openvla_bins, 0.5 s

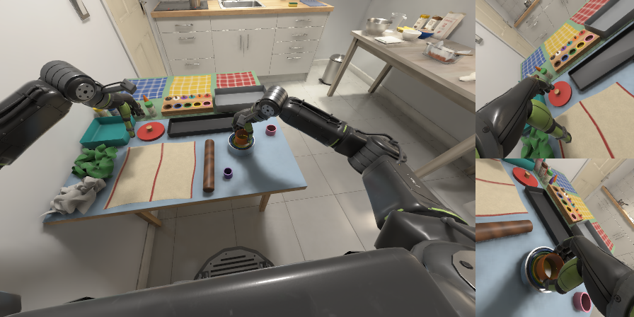R 19 -95 640, 0 61 79, -65 -60 46, 53, tips 15 11 124, 21 80 125, 4 78 125, -12 72 122, -27 75 110. L -357 -126 558, 0 62 79, 14 78 -61, 96, tips 15 12 123, 21 -106 124, 4 -106 125, -13 -107 122, -28 -104 102. Base. Camera 519, 0 -61 -79

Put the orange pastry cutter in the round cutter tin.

127 133 136 128 128 128 103 128 128 128 128 128 128 128 128 128 128 128 128 128 128 128 128 128 128 128 128 128 255 128 128 128 128 128 128 128 128 128 128 128 128 128 128 128 128 128 128
